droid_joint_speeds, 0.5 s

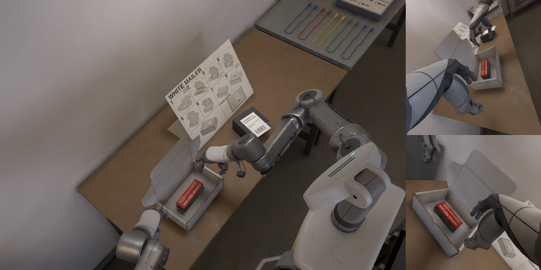R joints 43 49 -65 138 17 -81 71, 528 -91 154, 13 6 -99, 93 34 15, 61, tips 12 13 134, 26 90 135, 7 89 135, -11 44 71. L joints 82 79 -102 130 77 -19 6, 539 200 171, 4 -9 -99, -42 90 -10, 63, tips 12 -11 134, 26 -91 136, 7 -91 136, -11 -43 71. Torso joints 753. Base. Camera 96 428 1376, 37 -43 -82, -81 -58 -7

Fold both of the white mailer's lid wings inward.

[-0.38, 0.53, 0.35, 0.09, -0.18, 0.39, 0.20, 0.38, 0.000, 0.000, 0.000, 0.000, 0.000, 0.000, 0.000, 0.000, 0.000, 0.000, 0.000, 0.000, -0.74, 0.01, 0.68, -0.09, -1.22, -0.15, 1.34, 0.39, 0.000, 0.000, 0.000, 0.000, 0.000, 0.000, 0.000, 0.000, 0.000, 0.000, 0.000, 0.000, 0.001, 0.000, 0.000, 0.000]
